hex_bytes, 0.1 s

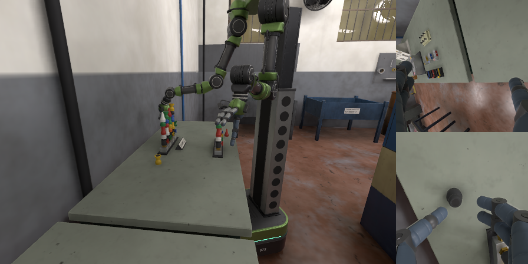R -240 382 1493, 15 99 -3, 96 -15 -23, 40, tips 0 -29 145, 12 28 147, -12 28 147. L 108 219 704, -41 70 -59, 40 72 57, 126, tips 0 75 145, 12 -74 147, -12 -74 147. Base. Camera 462, 0 29 96, 100 0 0

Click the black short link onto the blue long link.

7FF7FB808800800800AEA800800800800800800800800800800800800800800800000800800800800800800800800800800800800
